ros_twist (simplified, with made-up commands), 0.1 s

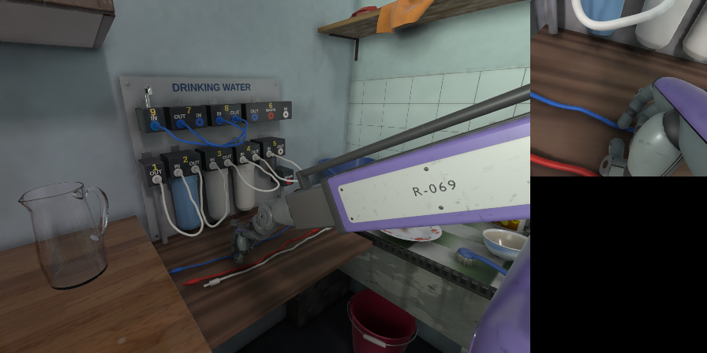R 692 83 12, 13 35 -93, 95 -31 1, 1, tips 17 33 103, 19 62 104, 7 36 86, -9 32 78, -18 32 70. Base. Camera 128 370 462, 77 -56 -31, -60 -80 -3

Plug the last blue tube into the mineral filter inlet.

twist: {linear: {x: -0.005, y: 0.161, z: 0.000}, angular: {x: -0.01, y: 0.36, z: 0.25}}
gripper: {position: 0.002}
thumb: {thumb_x: 0.000, thumb_y: -0.004, thumb_z: 0.010}
index: {index_x: 0.000, index_y: 0.000, index_z: 0.000}
middle: {middle_x: 0.000, middle_y: 0.003, middle_z: 0.010}
ring: {ring_x: 0.000, ring_y: 0.000, ring_z: 0.000}
little: {little_x: 0.000, little_y: 0.000, little_z: 0.000}
cmd_vel: {linear: {x: 0.000, y: 0.000}, angular: {z: 0.00}}
